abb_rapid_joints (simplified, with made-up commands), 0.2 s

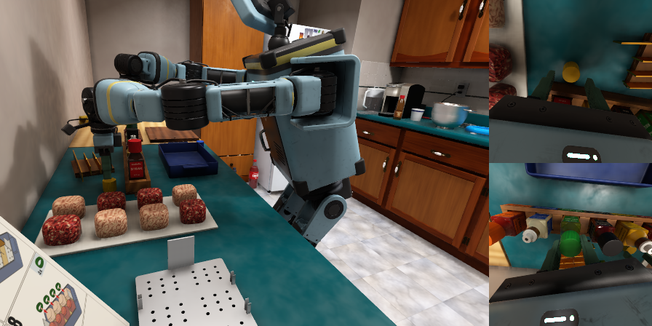R joints 112 21 -85 73 87 -95 -160, 586 -122 159, 2 -2 -100, -53 85 -3, 36. L joints 104 16 -88 62 85 -86 -121, 610 117 64, 0 -1 -100, 24 -97 1, 58. Torso joints 449. Base. Camera 355 932 378, -18 -93 -32, -98 17 7
T_ROB_R: MoveAbsJ [112.0,20.6,-85.0,73.0,87.3,-95.4,-159.6], v10, fine, tool0;
T_ROB_R: g_MoveTo 35.9;
T_ROB_L: MoveAbsJ [104.3,16.3,-88.4,61.8,84.5,-86.1,-120.6], v10, fine, tool0;
T_ROB_L: g_MoveTo 58.1;
Set_torso [449.0];
Set_base [0.0,0.0,0.0];

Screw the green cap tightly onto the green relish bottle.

T_ROB_R: MoveAbsJ [111.4,20.6,-85.2,72.9,86.9,-94.9,-159.8], v30, fine, tool0;
T_ROB_R: g_MoveTo 31.0;
T_ROB_L: MoveAbsJ [104.2,16.1,-88.4,61.4,84.6,-86.1,-120.8], v10, fine, tool0;
